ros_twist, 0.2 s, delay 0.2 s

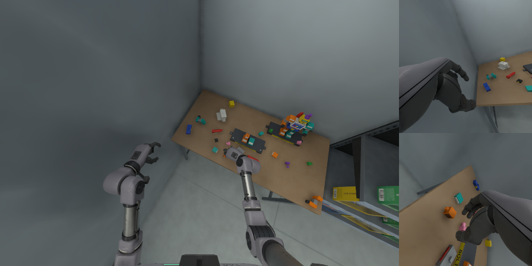R 467 -220 73, 45 -20 -87, 40 92 -1, 42, tips 15 18 124, 23 75 125, 5 75 126, -11 40 66, -27 38 60. L 403 215 329, 30 -29 -91, -94 7 -33, 31, tips 15 -14 125, 23 -78 126, 5 -44 74, -11 -40 66, -27 -38 60. Base. Head 0 66. Camera 219 0 980, 41 0 -91, 0 -100 0

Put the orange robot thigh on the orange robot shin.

right_twist: {linear: {x: 0.000, y: 0.000, z: 0.000}, angular: {x: 0.00, y: 0.00, z: 0.00}}
right_gripper: {position: 0.042}
right_thumb: {thumb_x: 0.000, thumb_y: 0.000, thumb_z: 0.000}
right_index: {index_x: 0.000, index_y: 0.000, index_z: 0.000}
right_middle: {middle_x: 0.000, middle_y: 0.000, middle_z: 0.000}
right_ring: {ring_x: 0.000, ring_y: 0.000, ring_z: 0.000}
right_little: {little_x: 0.000, little_y: 0.000, little_z: 0.000}
left_twist: {linear: {x: 0.000, y: 0.000, z: 0.000}, angular: {x: 0.00, y: 0.00, z: 0.00}}
left_gripper: {position: 0.032}
left_thumb: {thumb_x: 0.000, thumb_y: 0.000, thumb_z: 0.000}
left_index: {index_x: 0.000, index_y: 0.000, index_z: 0.000}
left_middle: {middle_x: 0.000, middle_y: 0.000, middle_z: 0.000}
left_ring: {ring_x: 0.000, ring_y: 0.000, ring_z: 0.000}
left_little: {little_x: 0.000, little_y: 0.000, little_z: 0.000}
cmd_vel: {linear: {x: -0.030, y: 0.000}, angular: {z: 0.14}}
head: {pan: 0.00, tilt: 0.00}
